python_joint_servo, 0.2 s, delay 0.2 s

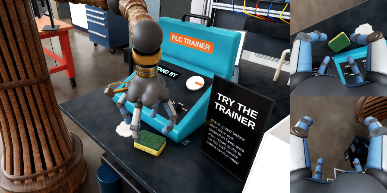R joints -43 104 80 117 74 92 14, 574 -365 302, 0 0 -100, 0 100 0, 195, tips 0 -110 179, 109 0 179, 0 109 179, -109 0 179. L joints 46 86 -90 60 86 -87 59, 833 480 103, 0 0 -100, -70 -71 0, 105, tips 0 62 179, 62 0 179, 0 -62 179, -62 0 179. Torso joints 398. Camera 1338 266 546, -79 33 -53, 38 92 0
right.servo_j([-0.744, 1.809, 1.400, 2.040, 1.284, 1.610, 0.249])
right.gripper.move(0.195)
right.move_thumb(0.000, -0.110, 0.179)
right.move_index(0.109, 0.000, 0.179)
right.move_middle(0.000, 0.109, 0.179)
right.move_ring(-0.109, 0.000, 0.179)
left.servo_j([0.811, 1.495, -1.579, 1.051, 1.506, -1.526, 1.038])
left.gripper.move(0.105)
left.move_thumb(0.000, 0.062, 0.179)
left.move_index(0.062, 0.000, 0.179)
left.move_middle(0.000, -0.062, 0.179)
left.move_ring(-0.062, 0.000, 0.179)
torso.move(0.398)

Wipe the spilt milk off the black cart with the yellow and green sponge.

left.servo_j([0.813, 1.486, -1.578, 1.053, 1.497, -1.511, 1.029])
left.move_index(0.063, 0.000, 0.179)
